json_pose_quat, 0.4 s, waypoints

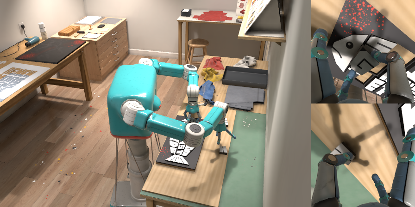R 503 -123 74, 0 -1 -100, 4 100 -1, 61, tips 0 -37 123, 96 0 109, 0 37 124, -96 0 109. L 359 55 80, 1 1 -100, 90 -44 0, 48, tips 0 30 123, 87 0 115, 0 -31 123, -87 0 116. Base. Camera 271 -1515 1212, -8 84 -54, 100 6 -4
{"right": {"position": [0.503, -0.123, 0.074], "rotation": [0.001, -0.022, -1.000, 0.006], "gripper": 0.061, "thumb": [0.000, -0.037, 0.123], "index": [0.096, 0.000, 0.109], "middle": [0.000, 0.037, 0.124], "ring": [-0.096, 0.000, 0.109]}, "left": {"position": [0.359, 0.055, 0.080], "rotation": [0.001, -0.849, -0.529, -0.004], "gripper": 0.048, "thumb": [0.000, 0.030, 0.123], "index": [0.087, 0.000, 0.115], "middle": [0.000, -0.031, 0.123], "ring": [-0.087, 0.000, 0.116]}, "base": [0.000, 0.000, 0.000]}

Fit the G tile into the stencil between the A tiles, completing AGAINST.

{"right": {"position": [0.531, -0.168, 0.063], "rotation": [0.004, -0.006, -1.000, 0.005], "middle": [0.000, 0.038, 0.124]}, "left": {"position": [0.333, 0.003, 0.070], "rotation": [0.000, -0.791, -0.612, -0.002], "gripper": 0.034, "thumb": [0.000, 0.026, 0.122], "middle": [0.000, -0.025, 0.121]}}
